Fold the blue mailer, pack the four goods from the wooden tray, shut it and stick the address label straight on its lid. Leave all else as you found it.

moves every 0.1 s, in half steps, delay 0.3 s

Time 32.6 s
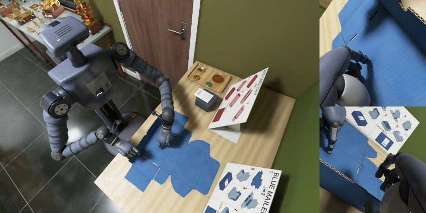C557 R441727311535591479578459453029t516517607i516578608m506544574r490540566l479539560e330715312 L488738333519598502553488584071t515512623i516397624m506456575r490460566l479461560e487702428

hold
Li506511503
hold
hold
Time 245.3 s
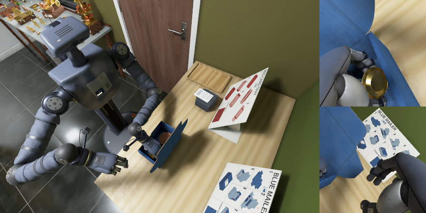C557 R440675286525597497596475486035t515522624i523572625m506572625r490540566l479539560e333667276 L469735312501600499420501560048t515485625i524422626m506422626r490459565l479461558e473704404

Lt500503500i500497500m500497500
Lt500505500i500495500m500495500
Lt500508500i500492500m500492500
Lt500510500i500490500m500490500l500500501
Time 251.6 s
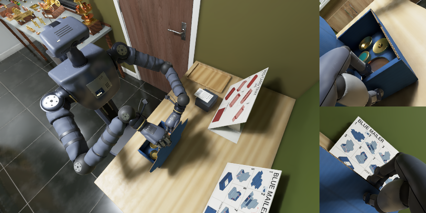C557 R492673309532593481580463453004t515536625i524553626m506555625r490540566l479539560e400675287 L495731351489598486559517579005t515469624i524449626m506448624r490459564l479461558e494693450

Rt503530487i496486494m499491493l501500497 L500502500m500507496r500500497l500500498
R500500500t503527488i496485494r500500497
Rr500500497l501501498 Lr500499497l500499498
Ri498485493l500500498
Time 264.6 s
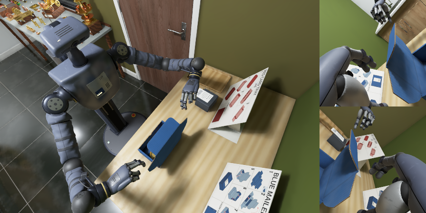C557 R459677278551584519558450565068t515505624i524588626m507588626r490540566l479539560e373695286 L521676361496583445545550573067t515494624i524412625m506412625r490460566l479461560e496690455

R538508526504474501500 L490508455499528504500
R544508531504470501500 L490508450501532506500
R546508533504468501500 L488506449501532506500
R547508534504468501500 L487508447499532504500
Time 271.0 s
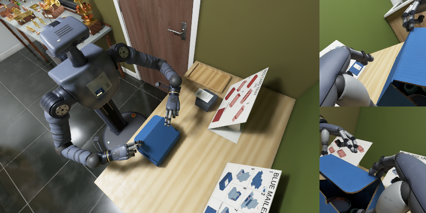C557 R448704317563564545574433492068t515506624i524588626m506589625r490541566l478539559e332720320 L495699351484587453511549587096t515512623i524395625m507393625r490460566l479461559e486700464

R497490500505500519500 L520502451523524485500
R498492499503500521500t500505500i500497500m500499500 L516510446521524484500
R500492500505502519500t500513501i500489500m500500499 L510522435520524485500
R502492501504504517500t500513501i500489500 L505532426519524487500
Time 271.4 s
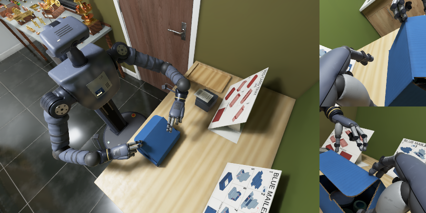C557 R448703317553571546583445490068t515506624i524588626m506589625r490541566l478539559e333717312 L501698344487595471532531589096t515512623i524395625m507393625r490460566l479461559e495692446

R504494501507508511500t500511500i500489500 L501540418517522488500
R509496502507514504500t500501499i500498499m500496500 L500550419517520488500
R510496503507518501500t500506498i499496499m500491500r500500498l501500499 L496564436513516490500
R510496503507520501500t500507498i499496499m500490499r500500497l501500498 L493578458508512494500
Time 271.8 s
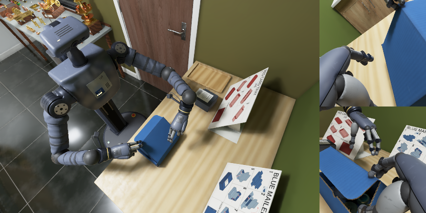C557 R448701317543577548590458487053t515516625i524579626m506589625r490541566l478539559e337714306 L503703330493599489551513585096t515512623i524395625m507393625r490460566l479461559e498685425

R512496505507520501500t500508499i499496500l500500497 L493588484
R513496503507518501500t500502500m500496500r500500498 L490586502
R510498503504514501500t501502500i500499500m500497500 L487556513
R507500504503510500500t501503500i500498500m500497500 L483520514
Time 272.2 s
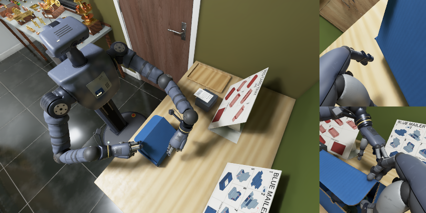C557 R450700318547575546588461473039t516523623i524573625m506582625r490541564l479539558e338716309 L503717317499600500562501578096t515512623i524395625m507393625r490460566l479461559e492680405

Rm500497500 L488502511
R502500501502502501500t501504500m500497500
Rt501503500
Rt501504500i499498500m500497500 L497500500i502499499
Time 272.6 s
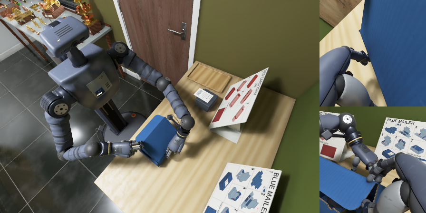C557 R452699318552573544585462462036t514524624i524570625m507578625r490540562l478539556e340719313 L500729318499600500562501578096t515512623i523395625m507393625r490460566l479461559e490687408

Li503498499
Rt501504499i499497500m500497500 L499500502501502498500
Rt501504499m500496500
Ri500497500r500501499l501501499 Li503497499
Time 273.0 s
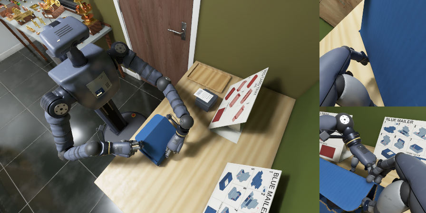C557 R452699318552573544585463462031t514527624i524569625m507576625r490540562l478539556e341719313 L499729319499600500562501578096t515512623i522396625m507393625r490460566l479461559e490688409

Rt501504500r500501498 Li503496499
Rr500501498l500501498
R500502500t501502500r500501497l500500498 Li503497499
Rt501500500m500499500r500500498 Li503497499
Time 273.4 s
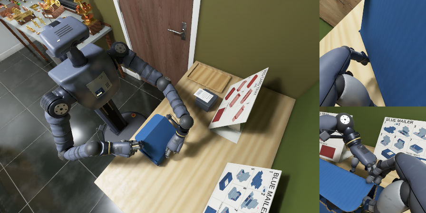C557 R452699318552573544585463462027t514529623i524567625m507574625r490541562l479540556e341719313 L499729319500600500562500578096t515512623i523396625m507393625r490460566l479461559e490687409

Rt501499500i499500500r500499500l501500500
Rt501499500r500499502l501500501
Rt501498500i500501500m499500500
R501500498500496503500t501495501i500504501r500500502l501499502
R501498498499490507500t501492501i500508501m500501500r500500504l501498503 Li502499500
R503496500499486510500t501492501i500509501r500499505
R506494499500484513500t501496500i500508500m500499500r500499503l500500502
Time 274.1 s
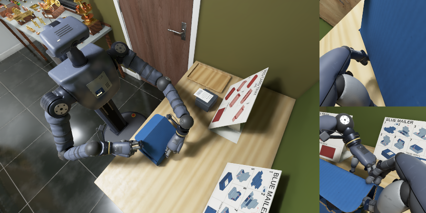C557 R452699318552573544585463462027t514528624i524566625m507574625r490541561l479540555e340719313 L500729319500600500562500578096t515512623i524393624m507393625r490460566l479461559e490688409

R506492499501486514500i500507500r500500502l500500501
R504492498504492517500i500502500l500500501
R503492500505498519500i500499500l500500501 Li499500500
R504492501506502521500t500503500i500499500m500499500
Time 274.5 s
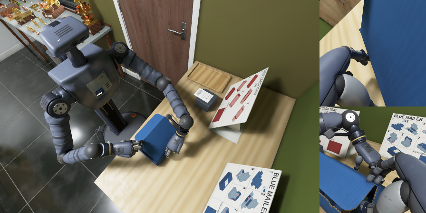C557 R452698318543576548590469470039t515520625i524573625m506575625r490540565l479538558e344715306 L499729319500600500562500578096t515512623i525393624m507393625r490460566l479461559e490688409

R506494502506506521500t500509499i500497500m500496499r500500498l500501499 Li499501500
R507496504507510514500t500508499r500500497l500501498
R509500505506516505500 Li499501500
R511504509507518498500t500495500i500499500m500499500r500500501l500500502e505520525
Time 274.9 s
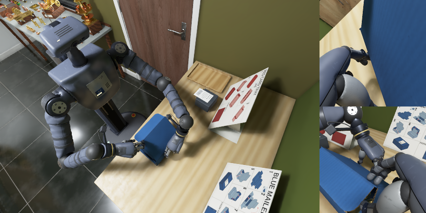C557 R453697318530580552594483472039t515521624i524574625m506574625r490540566l479539559e351711299 L499729319500600500563500578096t515512623i525393624m507393625r490460566l479461559e490688409

R512506510506518492500t500494501i500499500m500500501l500500502e500526531
R515510510502514488500t500494501r500500502
R516512508499508486500
R512510507500502487500
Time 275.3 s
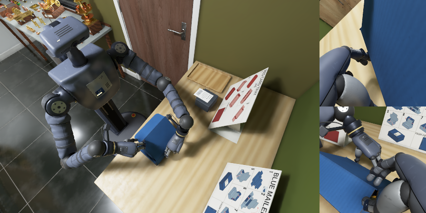C557 R455697319532578553592490461030t515527624i524572625m506571625r490540564l479539558e354712300 L499729319500600500563500578096t515512623i524394624m507393625r490460566l479461559e490687409

R505506504
hold
hold
hold
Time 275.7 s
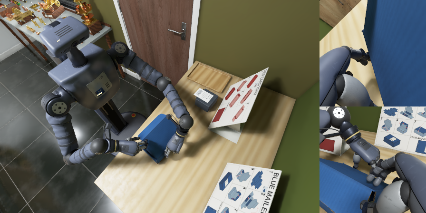C557 R458698321542574552587482455035t515521624i524571625m506571626r490540566l478540559e353717306 L499729319500600500563500578096t515512623i524394624m507393625r490460566l479461559e490688409

Rt499501500
hold
hold
Rt499502500
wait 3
Rt499502500
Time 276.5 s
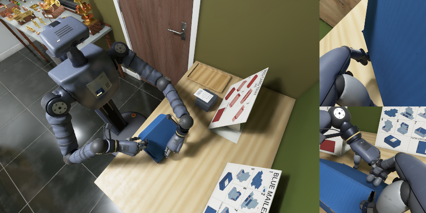C557 R458698321542574552587482455035t515521625i524571625m506571626r490540566l478540559e352717306 L499729319500600500563500578096t515512623i524394624m507393625r490460566l479461559e490688409

Rt498503499
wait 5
Rt499503500
hold
hold
hold
hold
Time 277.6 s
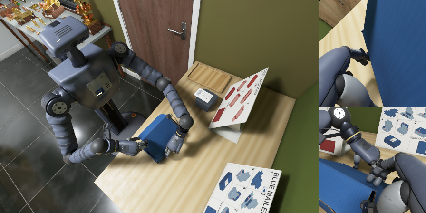C557 R458698321542574552587482455034t515522624i524571625m506571626r490540566l478540559e352717306 L499729319500600500563500578096t515512623i524394624m507393625r490460566l479461559e490688409

hold
hold
Rt500502500
hold
hold
Rt500502499
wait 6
Rt500502500
hold
hold
hold
hold
Rt500502500
hold
hold
hold
Rt500502500
hold
hold
hold
hold
hold
Rt500501500
hold
hold
R502500501500502503500t499500500i500501500m500502500
R503500503503504505500
R503496503507506511500t500499500m500501500
R503496503510506516500
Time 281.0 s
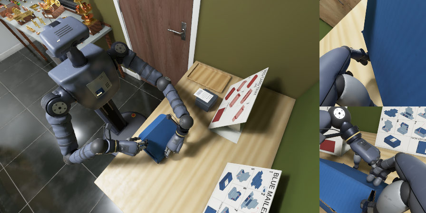C557 R458698321542574552587482455034t515523625i524571625m506571626r490540566l478540559e352717306 L499729319500600500563500578096t515512623i524394624m507393625r490460566l479461559e490688409

R503496505507512514500
R505498507505518507500t501500500
R502498507503522503500
R501500506502524501500
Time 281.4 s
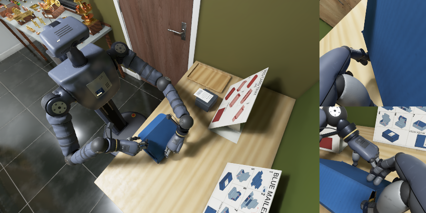C557 R458698321538575554587491451036t514521625i524572625m506573626r490540566l478540559e356716305 L499729319500600500563500578096t515512623i524394624m507393625r490460566l479461559e490688409

R503498505501524498500
R503500505500522497500t500502500m500499500
R502502507495516493500t500501500i500499500
R501504506489510491500
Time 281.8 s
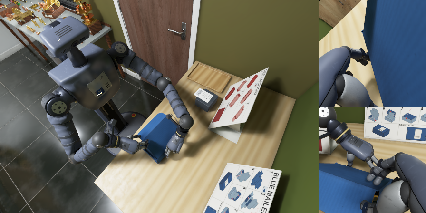C557 R459697322544575550578495438036t515521625i524572625m506572626r490540566l478540559e359718308 L499729319500600500563500578096t515512623i524394624m507393625r490460566l479461559e490688409

R500506503486504486500t500501500
R500508503483500483500
R500508500484500484500
R500506500487500487500
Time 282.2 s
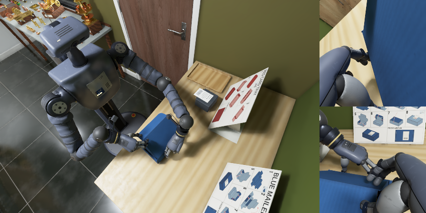C557 R460698323553574541569490429035t515522625i524571625m506572625r490540566l478540559e359721312 L499729319500600500563500578096t515512623i524394624m507393625r490460566l479461559e490688409

R502504501492500494500t499501499
Rt498501499
hold
hold
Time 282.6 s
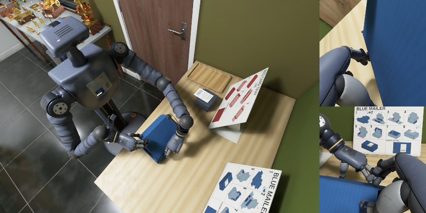C557 R460698323561572533567474431034t516522625i524571625m506572625r490540566l478540559e352722316 L499729319500600500563500578096t515512623i524394624m507393625r490460566l479461559e490688409

R501502498t498502500
hold
hold
hold
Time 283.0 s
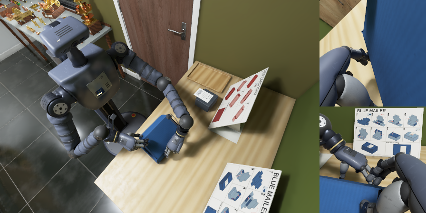C557 R460699323562572532567473431034t516522624i524571625m506572625r490540566l478540559e352723316 L499729319500600500563500578096t515512623i524394624m507393625r490460566l479461559e490688409

Rt497502500
hold
R500502500498500499500
hold
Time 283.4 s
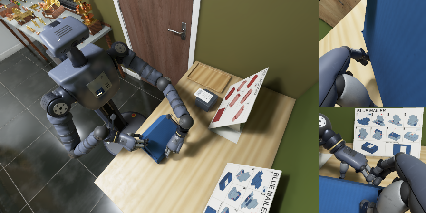C557 R460699323562572532567473431034t516522624i524571625m506572625r490540566l478540559e352723316 L499729319500600500563500578096t515512623i524394624m507393625r490460566l479461559e490688409

hold
hold
Rt497501500
hold
